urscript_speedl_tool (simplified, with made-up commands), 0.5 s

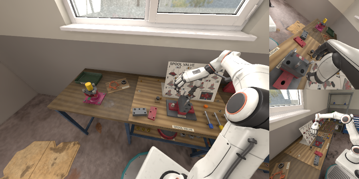R 374 502 455, -1 100 -1, -99 -1 14, 67, tips 21 22 177, 29 110 178, 5 111 178, -18 111 172, -39 114 155. Base. Camera 687, 0 73 69, 100 0 0

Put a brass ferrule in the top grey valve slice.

speedl(in_tool([-0.043, 0.125, 0.022, 0.00, 0.00, 0.00]), a=5)
rq_move(128)
set_thumb([0.000, 0.000, 0.000])
set_index([0.000, 0.000, 0.000])
set_middle([0.000, 0.000, 0.000])
set_ring([0.000, 0.000, 0.000])
set_little([0.000, 0.000, 0.000])
set_base([0.000, 0.000, 0.000])
